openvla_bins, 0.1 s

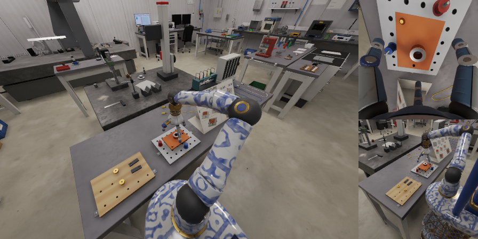R -21 75 765, 0 75 67, -31 -63 71, 142, tips 0 -82 147, 70 41 147, -71 41 146. Base. Camera 685, 0 -73 -68

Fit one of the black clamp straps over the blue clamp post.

122 127 119 128 127 127 246 128 132 128 124 126 128 132 126 128 128 128 128
